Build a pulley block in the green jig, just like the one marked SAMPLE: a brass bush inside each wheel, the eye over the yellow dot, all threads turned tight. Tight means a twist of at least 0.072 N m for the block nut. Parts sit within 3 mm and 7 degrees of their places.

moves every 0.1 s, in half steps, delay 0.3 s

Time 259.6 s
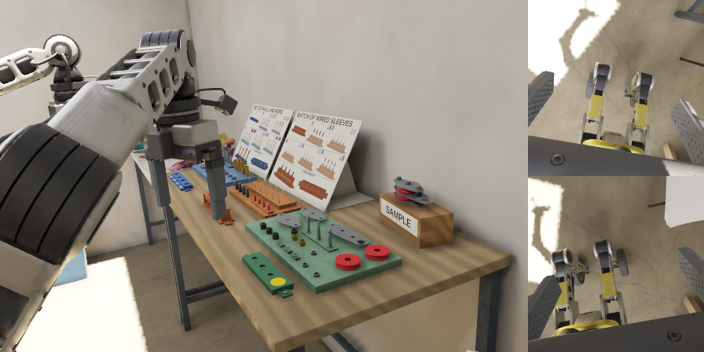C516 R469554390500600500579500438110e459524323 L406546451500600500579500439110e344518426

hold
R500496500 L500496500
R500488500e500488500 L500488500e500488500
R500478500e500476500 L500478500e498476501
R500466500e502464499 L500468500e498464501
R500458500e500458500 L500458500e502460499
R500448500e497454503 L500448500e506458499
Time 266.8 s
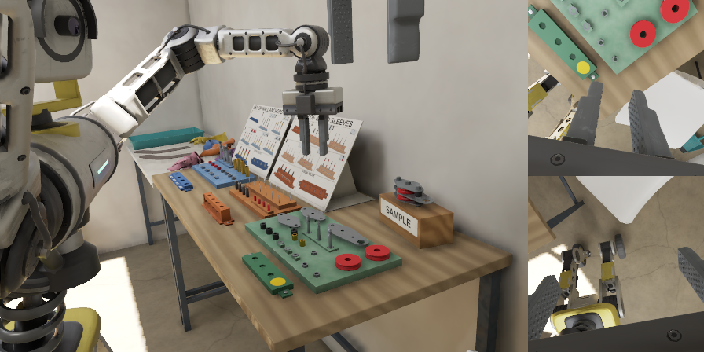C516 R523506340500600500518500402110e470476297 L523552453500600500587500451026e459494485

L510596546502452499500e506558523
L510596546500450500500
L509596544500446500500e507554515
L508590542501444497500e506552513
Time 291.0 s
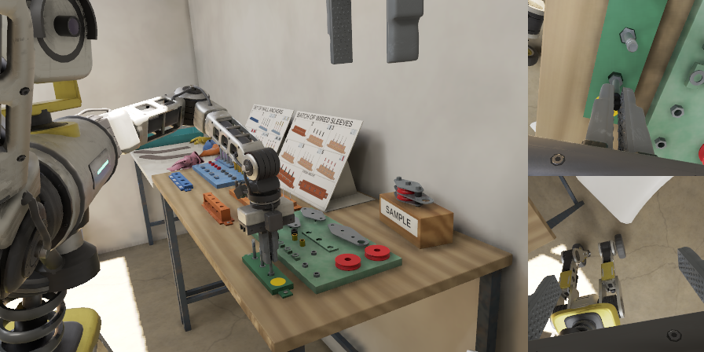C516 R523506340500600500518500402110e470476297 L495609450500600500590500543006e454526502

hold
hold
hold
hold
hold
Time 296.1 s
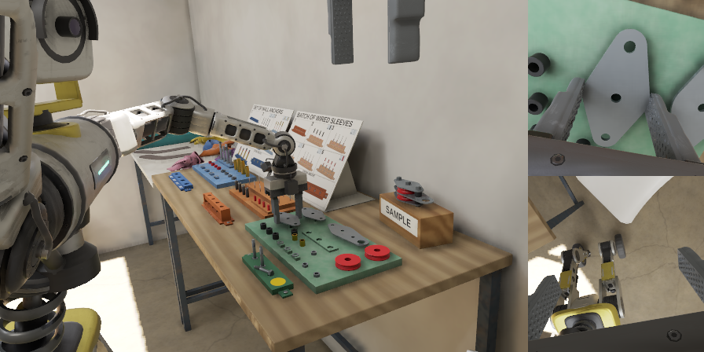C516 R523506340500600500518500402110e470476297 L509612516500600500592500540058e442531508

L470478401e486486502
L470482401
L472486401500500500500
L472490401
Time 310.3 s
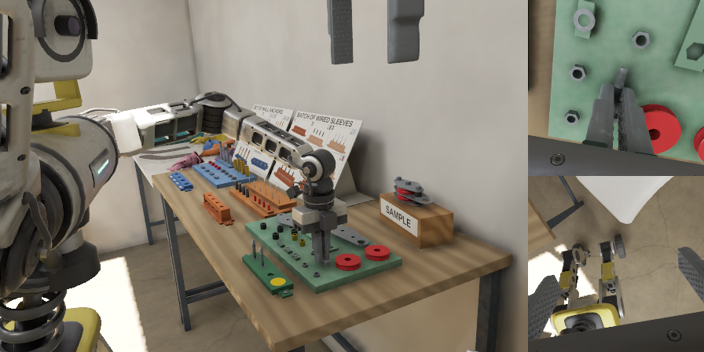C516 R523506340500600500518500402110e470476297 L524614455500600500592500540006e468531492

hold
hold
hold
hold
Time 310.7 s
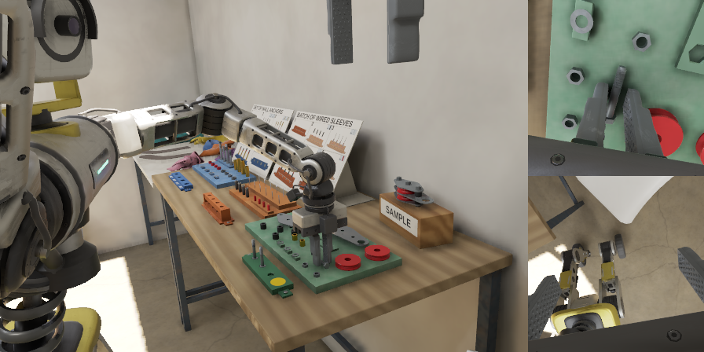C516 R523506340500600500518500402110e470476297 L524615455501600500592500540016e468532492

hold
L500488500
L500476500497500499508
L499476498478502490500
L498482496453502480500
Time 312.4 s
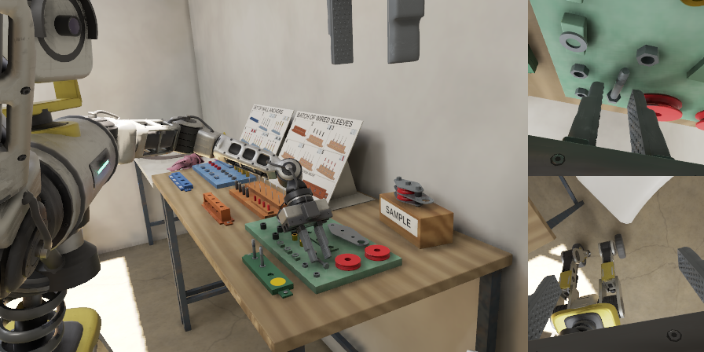C516 R523506340500600500518500402110e470476297 L524612454524577440593500538024e446545506

Le500498500
L500502500500500500500
hold
hold
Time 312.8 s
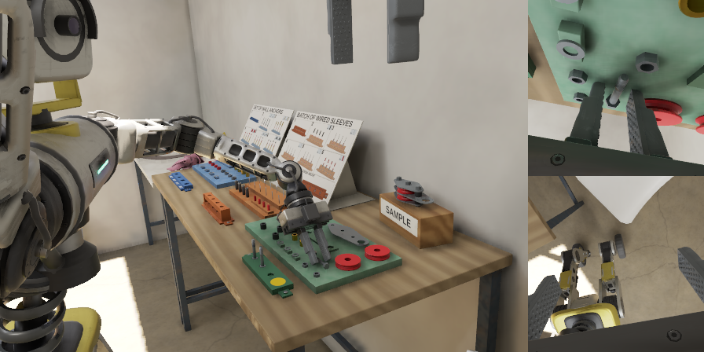C516 R523506340500600500518500402110e470476297 L524614454524577440593500538008e446545506

hold
L500484500
L500466500
L500454500
L500458500503500501500
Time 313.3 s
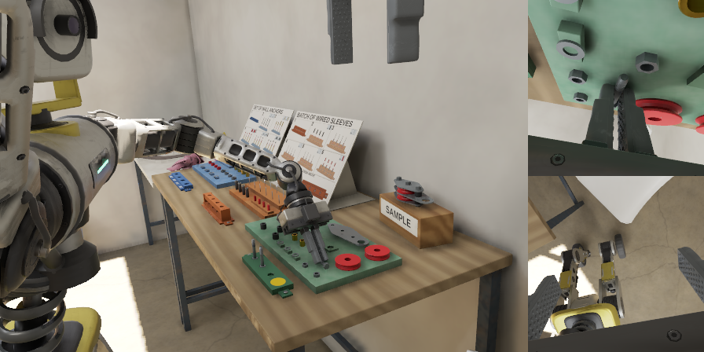C516 R523506340500600500518500402110e470476297 L524614454524576440593500538006e446544506

L499474503519500509500
L497490503540502519500
L498500501567502531500
L503498501589500540500e616430431
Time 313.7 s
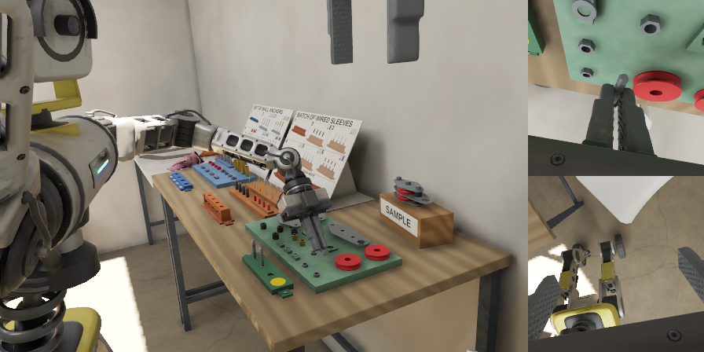C516 R523506340500600500518500402110e470476297 L524605454524578442592500538006e445541507

L506494499599500543500
L506490499601500542500
L504488498601500542500e627476336
L502484499599500543500
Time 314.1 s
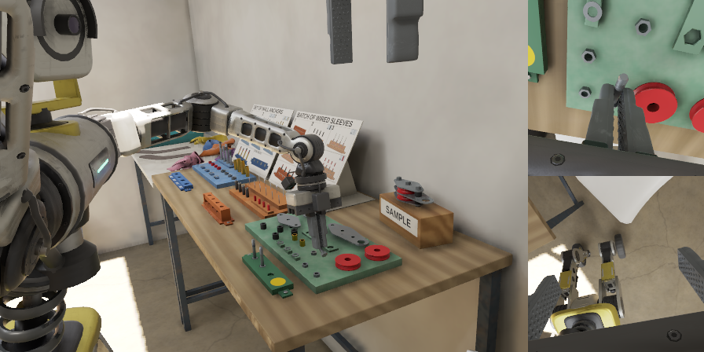C516 R523506340500600500518500402110e470476297 L524604455503599490593501537006e460530499

L501484497583500537500
L499488498561500527500
L498500501534502515500
L497516499
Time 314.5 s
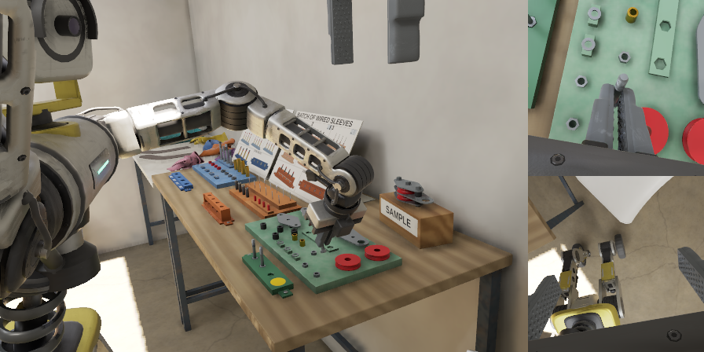C516 R523506340500600500518500402110e470476297 L524602455479583552592500538006e485525466

L497528499
L500534500
L500530500
L500524500
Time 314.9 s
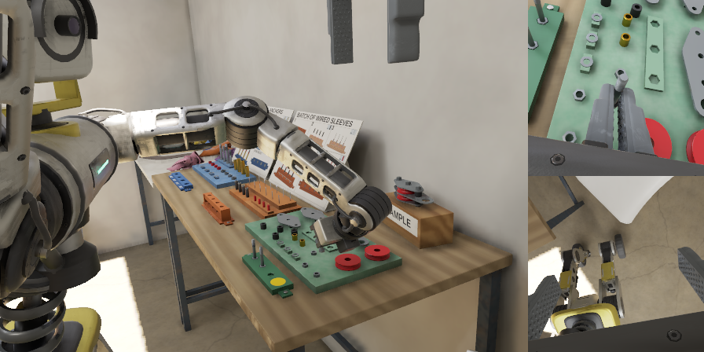C516 R523506340500600500518500402110e470476297 L524603455470561573593500538006e490532451

L500516500
L500510500
L500506500
L500502500500500500518
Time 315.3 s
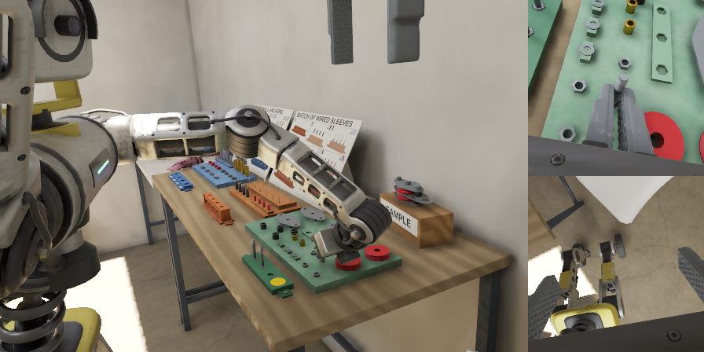C516 R523506340500600500518500402110e470476297 L524608455470562573593500538006e490537449

hold
hold
hold
hold
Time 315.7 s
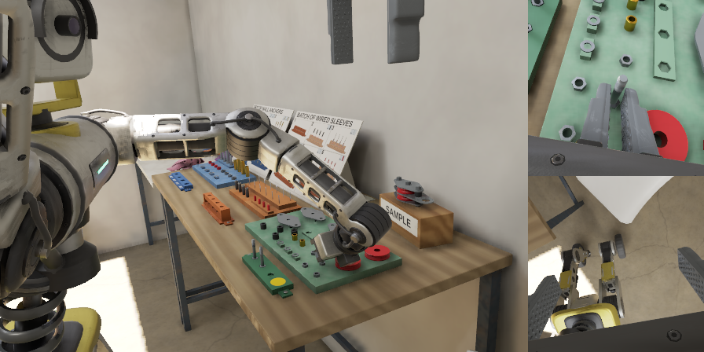C516 R523506340500600500518500402110e470476297 L524610455470562573593500537012e490538449

hold
L500492500
L500480500
L500464500
L500454500
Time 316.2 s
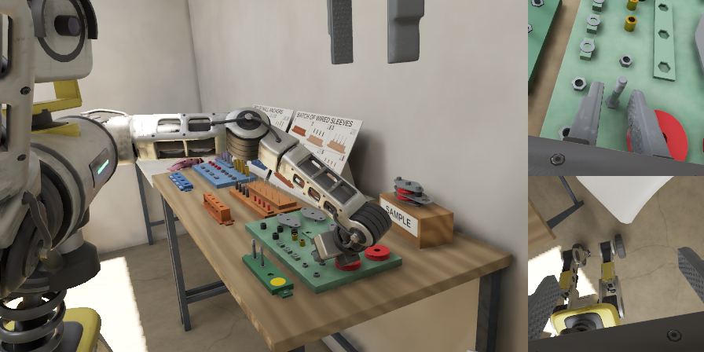C516 R523506340500600500518500402110e470476297 L524610455470562573593500537024e490538449

L500458500
L500472500497500499500
L500484500487498495500
L501492502472498487500
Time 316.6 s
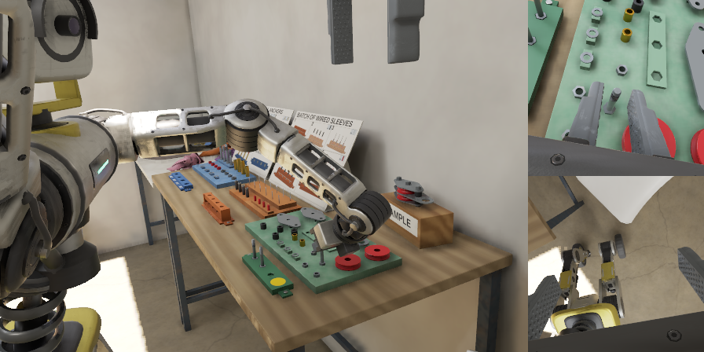C516 R523506340500600500518500402110e470476297 L524603455470562573593500537024e490533451

L497496503450498477500
L498494505431498470500
L500492504422498465500
L499494503424498464500
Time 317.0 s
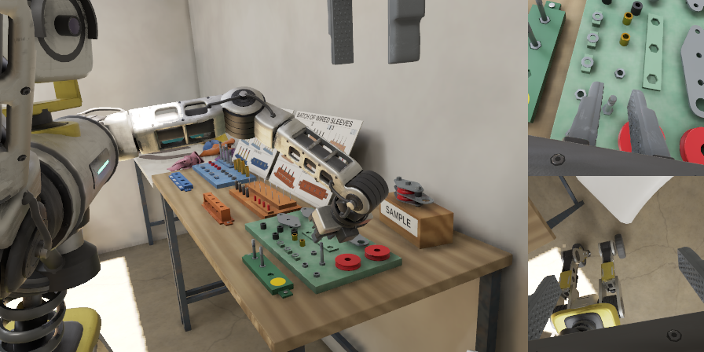C516 R523506340500600500518500402110e470476297 L524599455473570566593500538024e488527457

L500498500438498471500
L502504499459498482500
L501510497479498492500
L500512500
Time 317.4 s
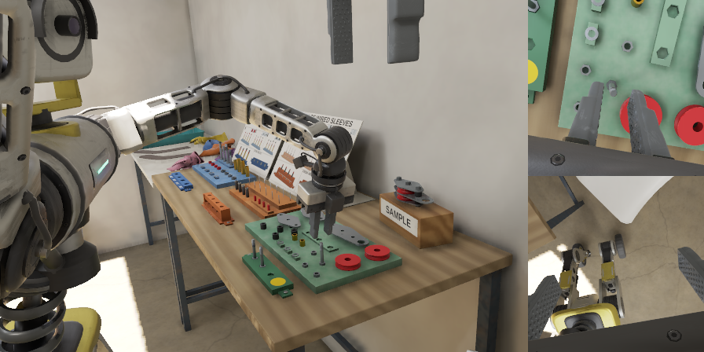C516 R523506340500600500518500402110e470476297 L524597456492598520592500539024e473522485

L500510500500500500500
hold
hold
hold
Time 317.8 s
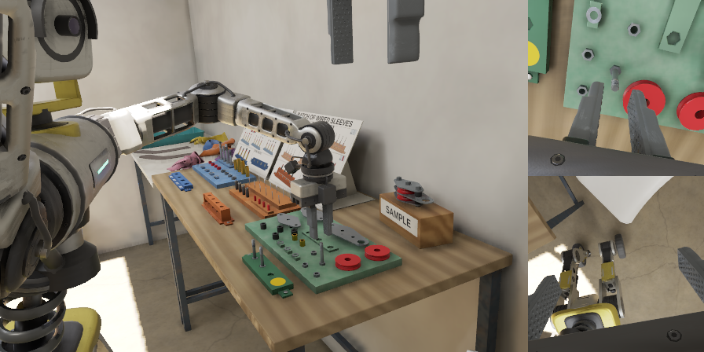C516 R523506340500600500518500402110e470476297 L524598455500600500592500540024e466525493

L499514498500504500500
L499526498500506500500
L499534498e508508494
L499532498500502500500
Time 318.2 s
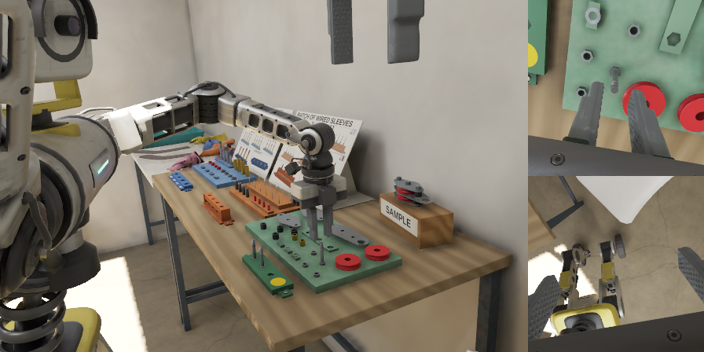C516 R523506340500600500518500402110e470476297 L524599455500600500592500540024e466525493

L499522498
L500512500
hold
L500502500
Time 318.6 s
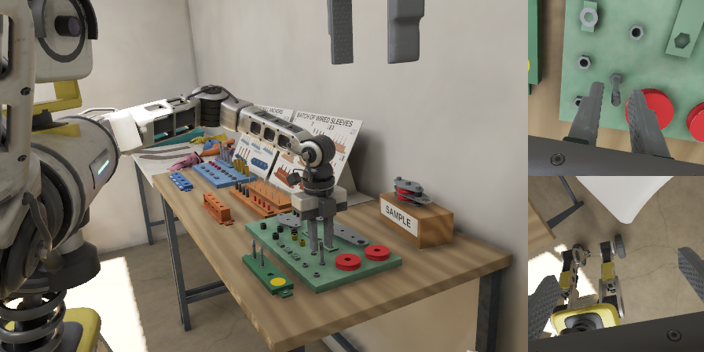C516 R523506340500600500518500402110e470476297 L524606455500600500593500537024e467527492

L500502500500500500476
hold
hold
hold
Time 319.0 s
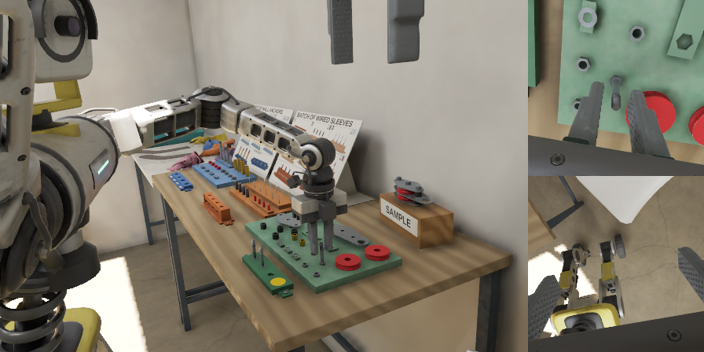C516 R523506340500600500518500402110e470476297 L524607455500600500593500537024e467528492

hold
hold
L490486498
L473476495
L440474490
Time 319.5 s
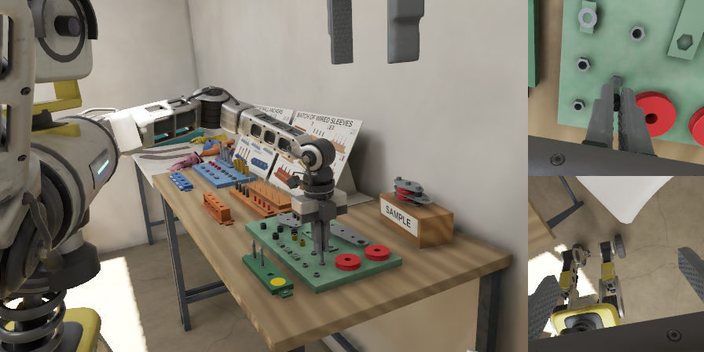C516 R523506340500600500518500402110e470476297 L524607455500600500593500537007e468528492

L412482486500498500500
L399492481
L399504481
L423514485e465500520
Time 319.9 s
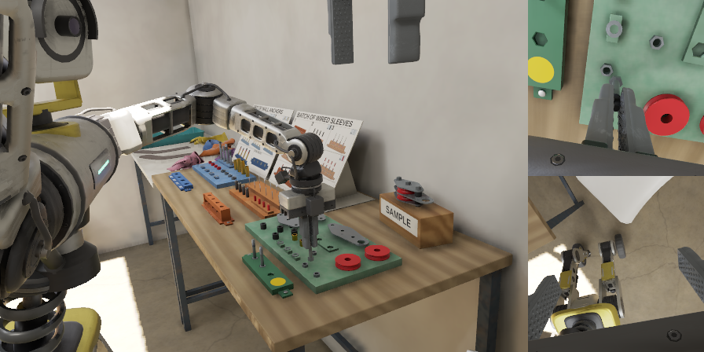C516 R523506340500600500518500402110e471476297 L515603453500600500593500537007e463525495

L452518491499498503500
L479518497
L491516500
hold
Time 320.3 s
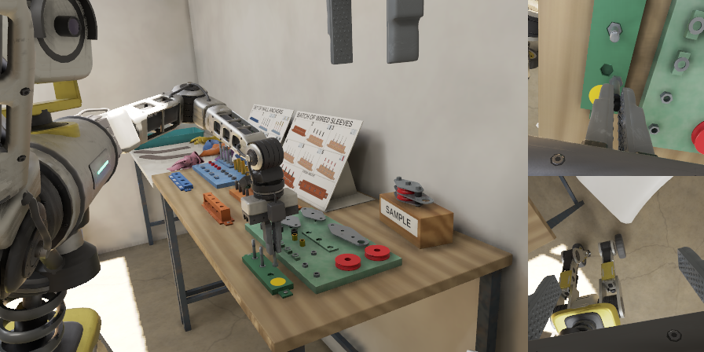C516 R523506340500600500518500402110e471476297 L497604451501600500593499538007e453525502

hold
hold
L502502499500496500500
L502504499502492499500
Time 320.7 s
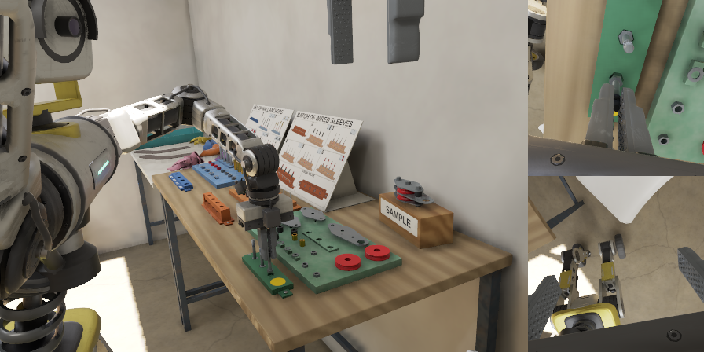C516 R523506340500600500518500402110e470476297 L495607450500600500592500538007e453526503

L502506499
L500506500500496500500
L500508500
L500508500
L500508500
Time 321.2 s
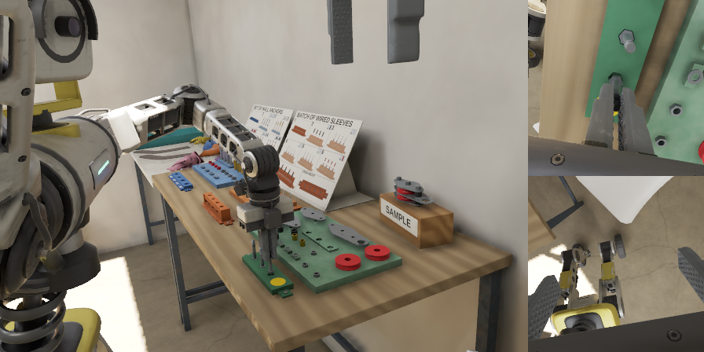C516 R523506340500600500518500402110e470476297 L495607450500600500591500542007e453526503

L500508500
hold
hold
hold
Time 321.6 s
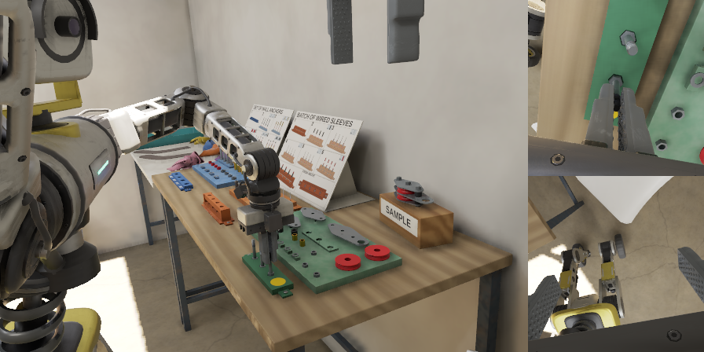C516 R523506340500600500518500402110e470476297 L495609450500600500590500543007e453527502

L500500500499500498517
hold
L500500500500500500500
hold
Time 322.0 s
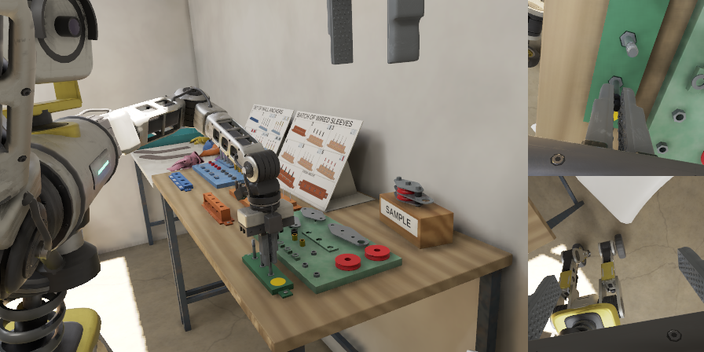C516 R523506340500600500518500402110e470476297 L495610450500600500590500543007e454527502

hold
hold
L500484500
L500468500
L501458506
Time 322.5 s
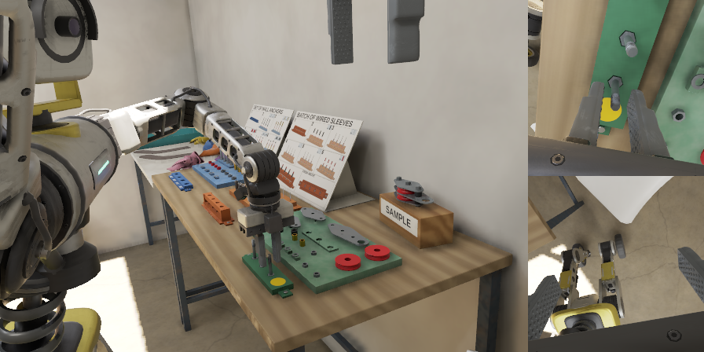C516 R523506340500600500518500402110e470476297 L495610450500600500590500543024e453527503

L503458516
L508470545
L514484573500502500540e459494517
L516496592500502500540
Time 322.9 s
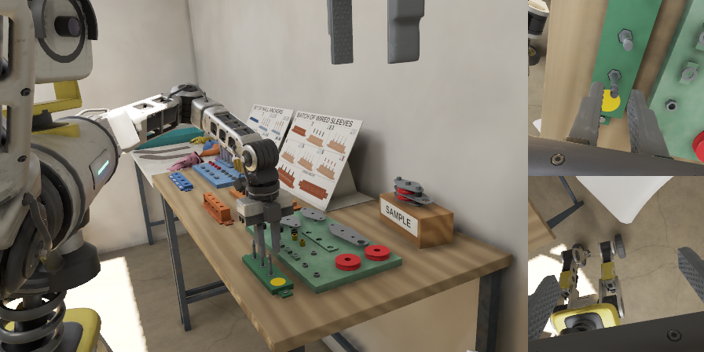C516 R523506340500600500518500402110e470476297 L495603451500600500590500543024e452525503

L517502600500500500540
L518504602500500500513
L518506602
L518508602
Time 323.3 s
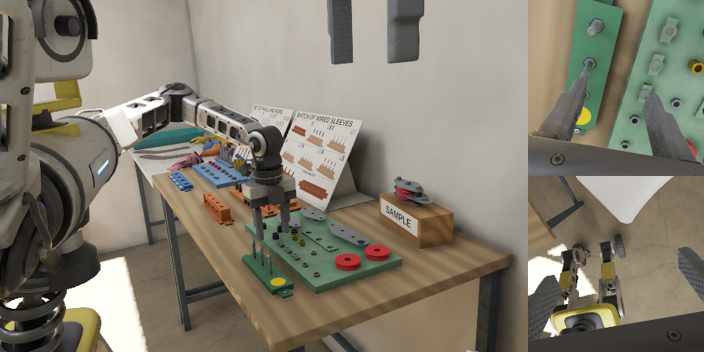C516 R523506340500600500518500402110e470476297 L498600464501600500591500542054e443524507

L518510602
L517512600
L517514600501502502500e510504498
L517516598e514502496
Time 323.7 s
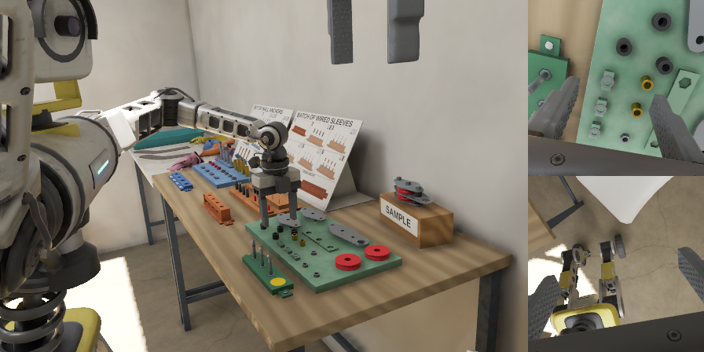C516 R523506340500600500518500402110e470476297 L503601486500600499591500542067e437527510

L518516591e517506494
L512518569e517506494
L509516544
L505514520
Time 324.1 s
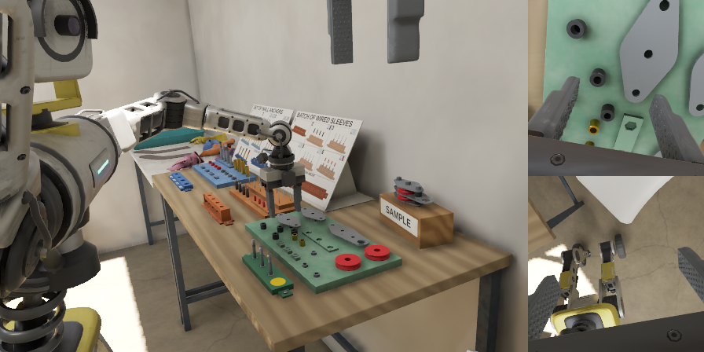C516 R523506340500600500518500402110e470476297 L507604507500600500591501541067e438529509

L503512505
L500508500
hold
hold
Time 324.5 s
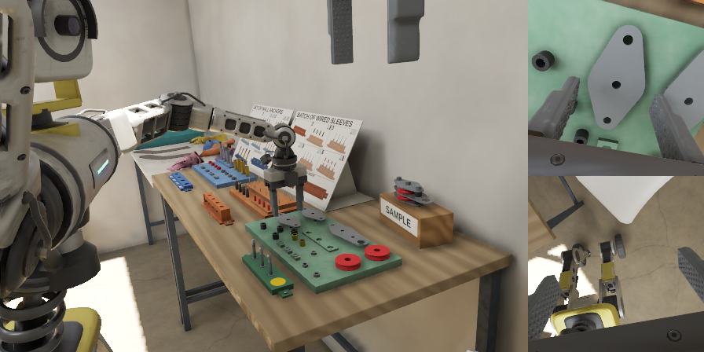C516 R523506340500600500518500402110e470476297 L509608518500600500591501541067e442530508

hold
L500510500
L500520500
L500524500
L500522500
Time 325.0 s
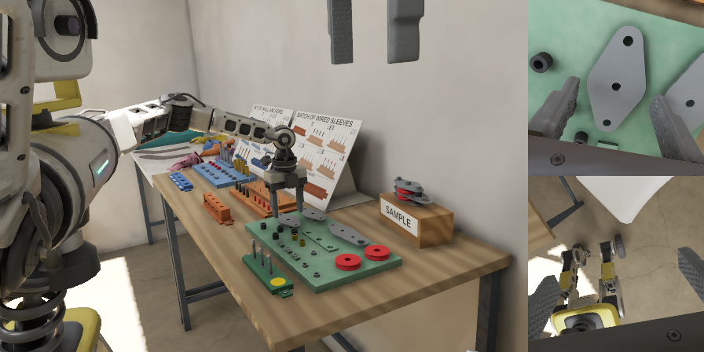C516 R523506340500600500518500402110e470476297 L509609518500600500591500541067e442530508

L500516500
L500510500
hold
hold
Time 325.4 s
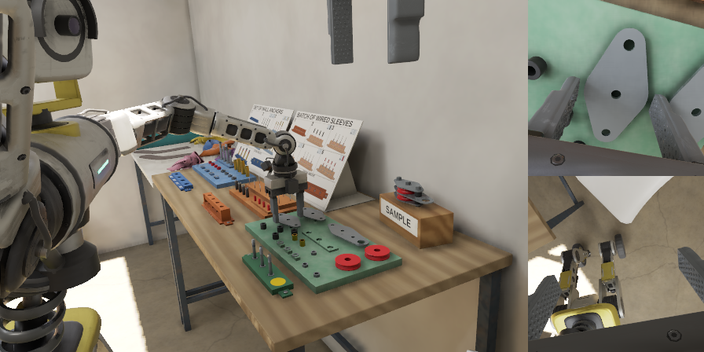C516 R523506340500600500518500402110e470476297 L509613518500600500591500541067e443532508

L500500500499500498460
L500500500499500498460
L500500500500500500460
L500500500500500500490
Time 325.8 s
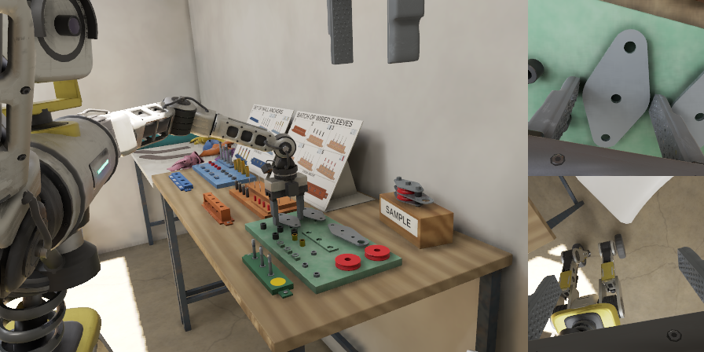C516 R523506340500600500518500402110e470476297 L509614518500600500591500541067e443533508

L500500500500500500490
L500500500500500500490
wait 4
L497486495
L495470485
L488460455
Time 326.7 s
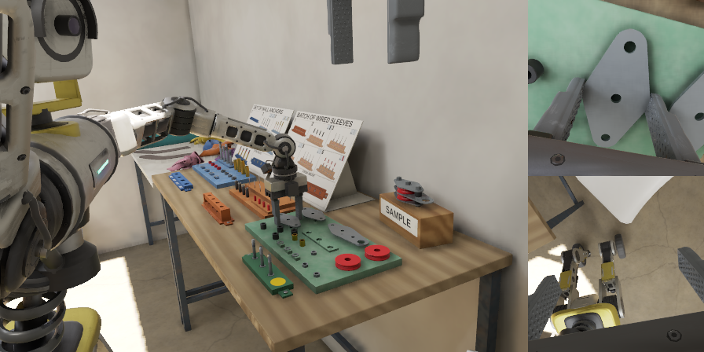C516 R523506340500600500518500402110e470476297 L509614518500600500591500541058e443533508

L479458426
L473464409500502500500
L471472403
L471480399
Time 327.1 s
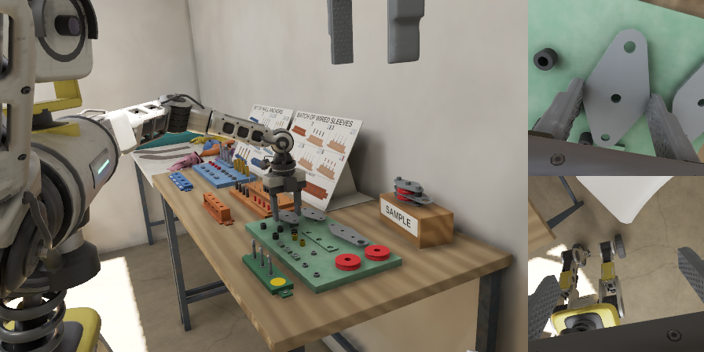C516 R523506340500600500518500402110e470476297 L508609514500600500591500541058e440531509

L470482397e497488499
L470486397
L470490397
L471496399
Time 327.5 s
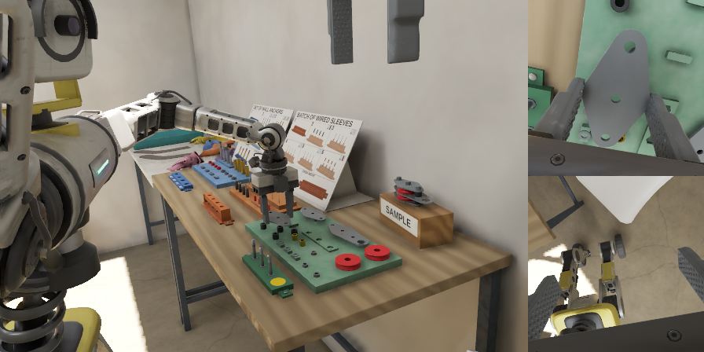C516 R523506340500600500518500402110e471476297 L502604496501600500592499540058e434529511

L474502404
L480508428
L485512454
L492514477500500500500
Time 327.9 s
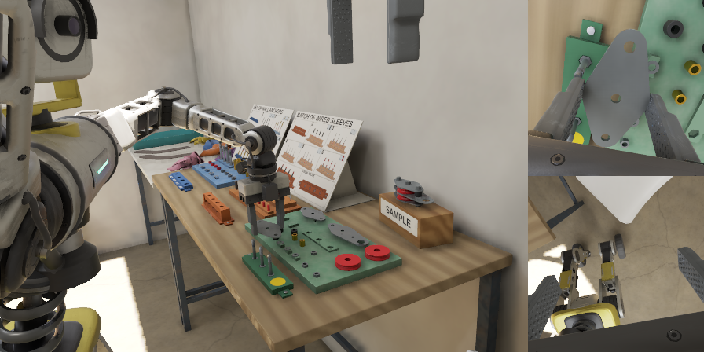C516 R523506340500600500518500402110e471476297 L494601472500600500592500540058e436527510

L499514494
hold
L500502500
hold
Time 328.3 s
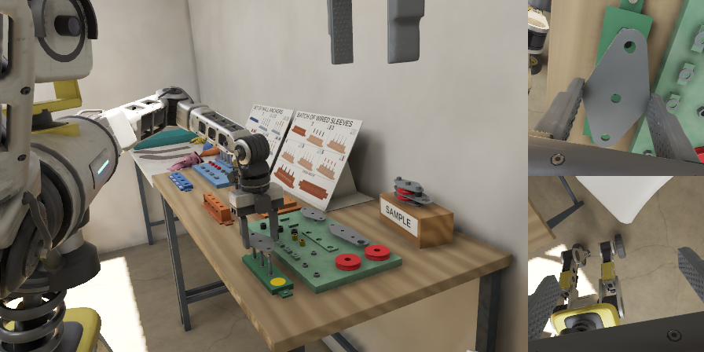C516 R523506340500600500518500402110e471476297 L490603461500600500592500540058e441527508

hold
L501500502
L501504502
L501506502
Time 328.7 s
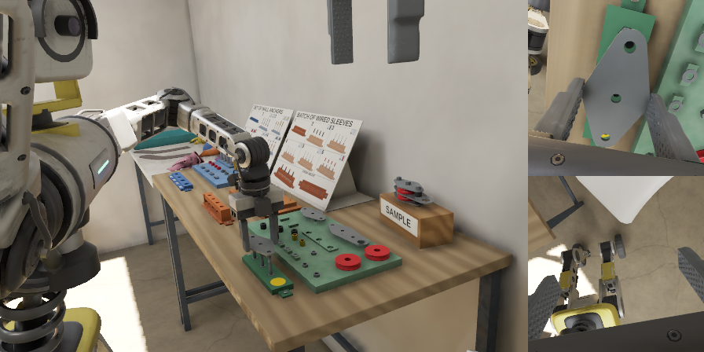C516 R523506340500600500518500402110e470476297 L490604461500600500592500540058e441527508

L500508500
L500510500e505496497
L500510500
hold
hold
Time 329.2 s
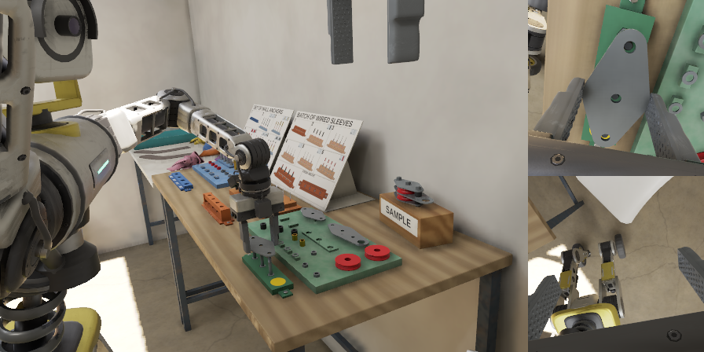C516 R523506340500600500518500402110e470476297 L490606461500600500592500540058e441528508

hold
hold
L500512500
L500524500
L500532500
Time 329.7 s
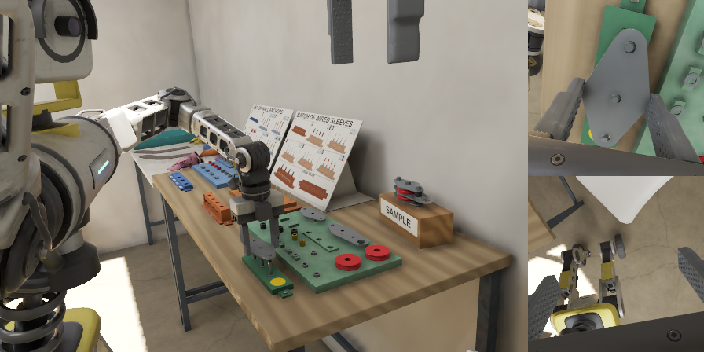C516 R523506340500600500518500402110e470476297 L491607461500600500592500540058e442527508

L500534500
L500532500
L500528500
L500518500
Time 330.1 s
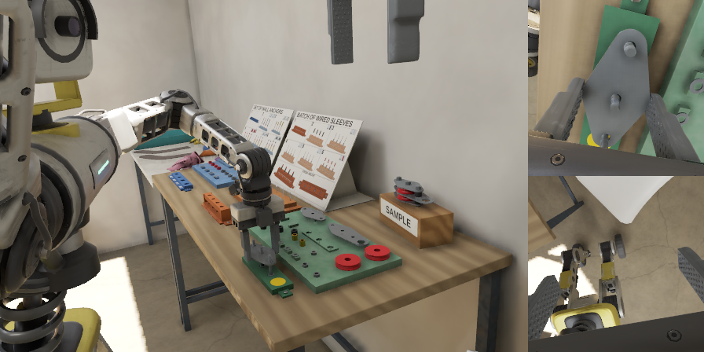C516 R523506340500600500518500402110e470476297 L491610461500600500591500540058e443529508

L500508500500500500510
L500502500500500500509
hold
hold
